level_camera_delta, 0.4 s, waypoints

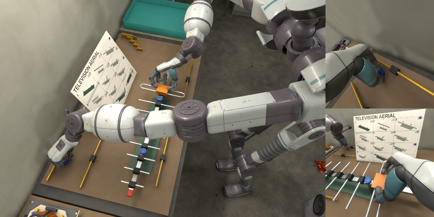R 44 1007 870, -10 81 -57, -97 6 24, 30, tips 24 24 137, 24 92 138, 9 56 78. L -384 1090 502, -1 100 0, 68 0 73, 10, tips 22 -36 153, 24 -77 155, 9 -56 78. Base. Camera 1119, 4 80 59, 100 -5 0

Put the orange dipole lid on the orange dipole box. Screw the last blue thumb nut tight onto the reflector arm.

R500504498507500504485t501512497i502490498m500499501 L500500501500499500490t502488497i502510497m500501501 B500500500
